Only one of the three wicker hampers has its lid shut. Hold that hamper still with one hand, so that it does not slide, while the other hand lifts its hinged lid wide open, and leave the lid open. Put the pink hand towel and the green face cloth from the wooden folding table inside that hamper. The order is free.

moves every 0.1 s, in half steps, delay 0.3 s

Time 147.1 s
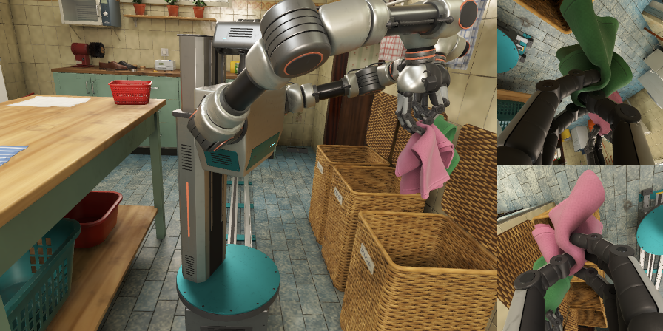C520 R602540438520598502403520512005t500489643i523499644m500511647r477495644e517495396 L630541479489590458556471422000t500505642i523513640m500487649r477511640e619526574

B501498516
B501498511
B500498506
hold
hold
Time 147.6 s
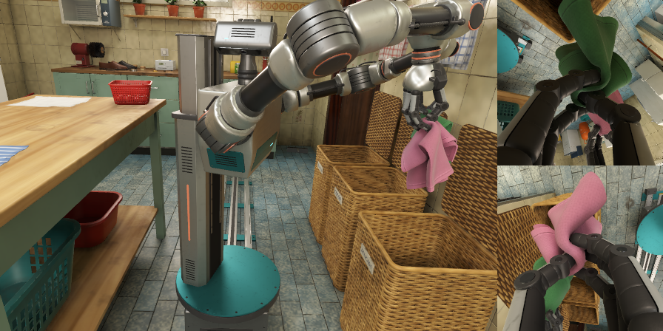C520 R609540446520598504402520505005t500489643i523499644m500511647r477494644e530495397 L633541488492590457562471427000t500505642i523513640m500487649r477511640e614526583

hold
hold
hold
hold
hold
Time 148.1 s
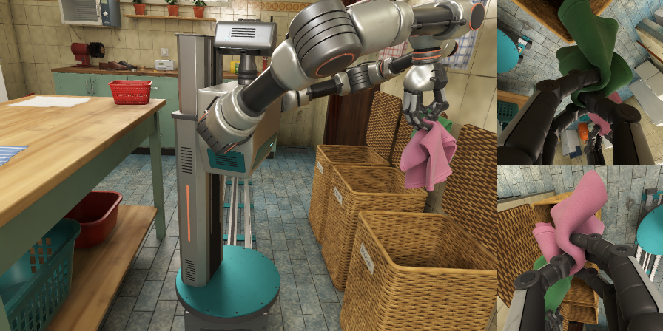C520 R610540446520598504402520503005t500489643i523499644m500511647r477494644e531495397 L633541489493590457563471428000t500505642i523513640m500487649r477511640e613526584

hold
R525504518497490499500 L506526509501504497500
R549508536497482497500 L509554518504506494500
R568512550495474498500 L517578526506510493500
R576514555494470496500 L518590527508512493500
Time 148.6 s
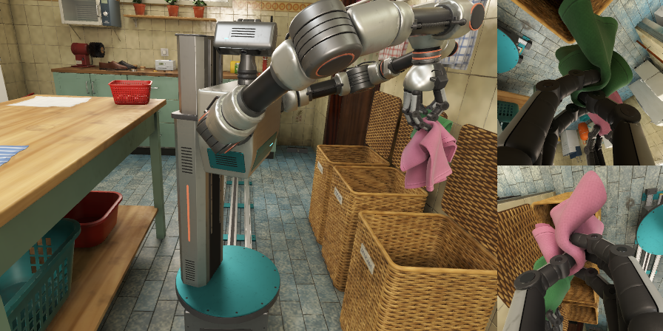C520 R610539447520598504402520503005t500489643i523499644m500511647r477494644e531495397 L633541490493590458562471427000t500505642i523513640m500487649r477511640e613526584

R576516555493468494500 L515598526509512490500
R573516552491466495500 L512602525509514490500
R565516547491464495500 L512604523509514490500
R558518541493464494500 L513604521509514490500
R546522533493466494500 L509604516510514492500m500526489
